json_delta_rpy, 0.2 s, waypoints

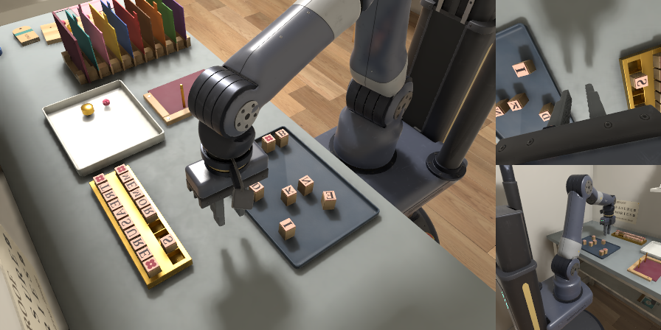R 502 86 851, 0 0 -100, 100 -5 0, 26. Base. Camera 706 423 1390, -39 -55 -74, -82 58 0

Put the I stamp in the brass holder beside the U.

{"arm": {"position": {"x": -39.1, "y": 35.5, "z": -0.5}, "rotation": {"roll": 0.0, "pitch": 0.0, "yaw": -1.0}}, "base": {"forward": 0.1, "left": 0.0, "turn_left": 0.0}}
